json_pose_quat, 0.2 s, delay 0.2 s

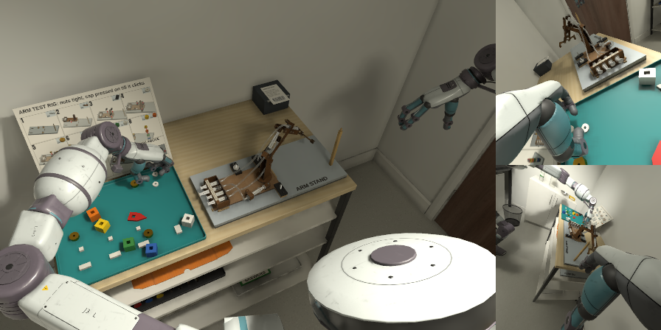R 805 -449 222, 0 1 -100, 9 100 1, 119, tips 21 -14 152, 30 130 154, 6 130 155. L 795 441 39, 0 0 -100, -46 89 0, 17, tips 24 -32 134, 26 -85 135, 9 -54 93. Base. Camera -36 240 1015, 66 -9 -75, -10 -99 4
{"right": {"position": [0.805, -0.449, 0.222], "rotation": [0.001, 0.044, 0.999, 0.003], "gripper": 0.119, "thumb": [0.021, -0.014, 0.152], "index": [0.030, 0.130, 0.154], "middle": [0.006, 0.130, 0.155]}, "left": {"position": [0.795, 0.441, 0.039], "rotation": [0.001, -0.235, 0.972, 0.001], "gripper": 0.017, "thumb": [0.024, -0.032, 0.134], "index": [0.026, -0.085, 0.135], "middle": [0.009, -0.054, 0.093]}, "base": [0.000, 0.000, 0.000]}

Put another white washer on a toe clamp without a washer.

{"left": {"position": [0.795, 0.442, 0.011], "middle": [0.009, -0.054, 0.092]}}
